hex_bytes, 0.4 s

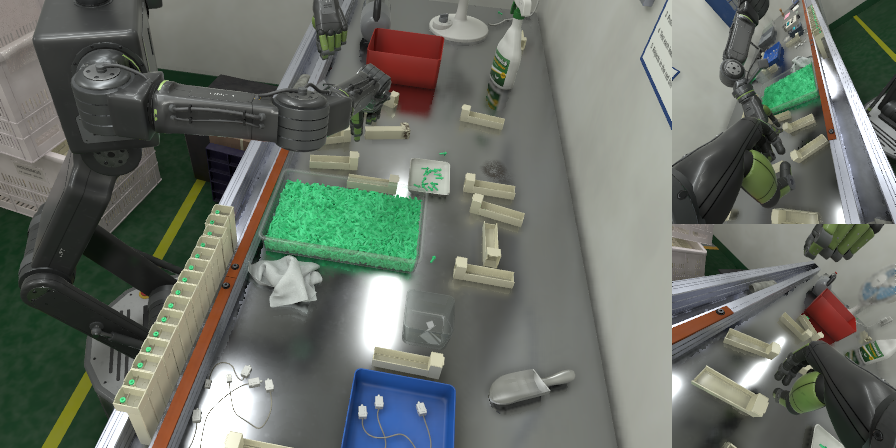R 85 787 1142, -1 100 0, 2 0 100, 9, tips 14 35 124, 23 58 125, 7 58 125, -10 40 66, -21 39 60. L -4 670 1300, 1 100 0, -23 0 97, 4, tips 17 -33 106, 18 -60 108, 7 -44 74, -10 -40 66, -21 -39 59. Base. Camera 870, 3 69 72, 100 -4 0

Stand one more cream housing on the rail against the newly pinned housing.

87C7CB848800800800E80800800800800800800800800800800800800800800800800800800800800800F40800800800800800800800800800800800800800800800800800800
